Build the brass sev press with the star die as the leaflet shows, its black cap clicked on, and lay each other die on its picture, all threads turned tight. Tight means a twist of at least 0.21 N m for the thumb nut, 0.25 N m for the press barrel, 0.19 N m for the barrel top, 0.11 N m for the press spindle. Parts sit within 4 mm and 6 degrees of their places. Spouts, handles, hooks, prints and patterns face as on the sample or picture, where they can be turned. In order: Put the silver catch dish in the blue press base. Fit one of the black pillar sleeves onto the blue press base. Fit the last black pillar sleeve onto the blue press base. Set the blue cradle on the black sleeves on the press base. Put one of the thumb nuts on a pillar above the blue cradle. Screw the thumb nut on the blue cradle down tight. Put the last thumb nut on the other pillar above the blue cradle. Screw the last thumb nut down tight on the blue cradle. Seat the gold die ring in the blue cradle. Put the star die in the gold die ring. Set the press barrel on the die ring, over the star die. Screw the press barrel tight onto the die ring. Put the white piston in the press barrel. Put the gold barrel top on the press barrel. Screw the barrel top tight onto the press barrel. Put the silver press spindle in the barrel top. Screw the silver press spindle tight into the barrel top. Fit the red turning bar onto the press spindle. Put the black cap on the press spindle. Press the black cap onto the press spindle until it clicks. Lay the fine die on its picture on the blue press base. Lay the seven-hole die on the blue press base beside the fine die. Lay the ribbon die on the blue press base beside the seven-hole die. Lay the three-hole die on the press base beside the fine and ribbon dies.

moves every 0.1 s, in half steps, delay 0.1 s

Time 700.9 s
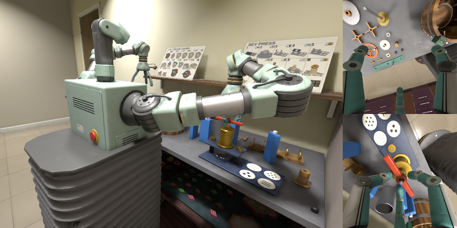C518 R567557413500600501404500527040t500472646i525514647m476514646e573520346 L450536537500600500580500441142t500582647i571459647m429459647e387493508

R515438482499512496500t500500501i499500500m501500500
R531452462498528492500t500503499i495497498m505497498
R552480437497544488500t500502501i500500501m500500501
R568508419497556488500t500503499i497498499m502498499
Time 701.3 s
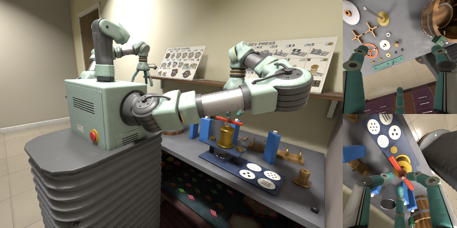C518 R569549411502600500405502533034t500474646i521512646m479512646e572515345 L450536537500600500580500441142t500582647i571459647m429459647e387493508

R574538408499560488500t500501500i501501501m499500501
R571560406501562487500t500502499i497498499m503498499
R563574406501560487500t500499501i502501501m498501501
R559582407502558489500t500503499i497498499m503498499
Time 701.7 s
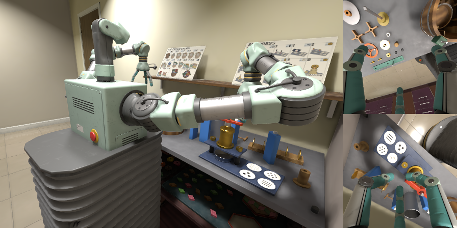C518 R582554396509600498422508563030t500477646i519511646m480511646e570522333 L450536537500600500580500441142t500582647i571459647m429459647e387493508

R555584408503556493500t500499501i502501501m499501501
R555584408505554495500m499501501
R559580407501558494500
R564576408496562493500
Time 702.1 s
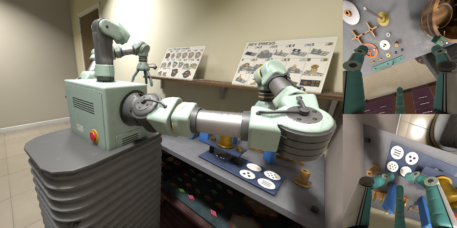C518 R592569380512599496449509585030t500477646i520511646m480511646e565536320 L450536537500600500580500441142t500582647i571459647m429459647e387493508

R567570407493566489500
R569562407493568487500
R567552407495568487500
R562542410497562486500
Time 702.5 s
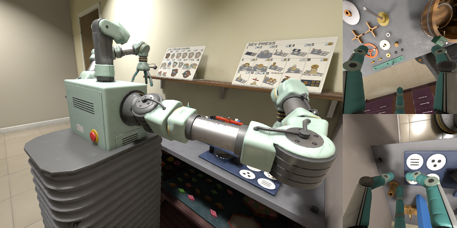C518 R604582364514598489485513598031t500476647i521512646m480512647e561543312 L450536537500600500580500441142t500582647i571459647m429459647e387493508

R546528422501550485500
R531518438503538487500e483506477
R514506462504522491500
R504500483
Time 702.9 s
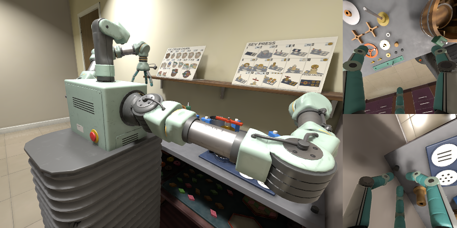C518 R614588349517597484519513597031t500476647i521512646m480512647e557546308 L450536537500600500580500441142t500582647i571459647m429459647e387493508

hold
hold
hold
hold
